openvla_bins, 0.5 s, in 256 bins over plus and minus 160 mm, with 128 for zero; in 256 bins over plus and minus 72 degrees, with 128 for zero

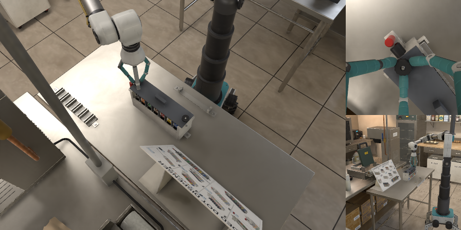R -139 -128 1059, -1 49 87, 94 29 -15, 21, tips 0 -18 198, 15 8 198, -14 9 198. Base. Camera 998, 1 -48 -88

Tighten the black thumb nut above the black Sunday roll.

128 128 128 128 135 142 9 128 128 128 128 128 128 128 128 128 128 128 128
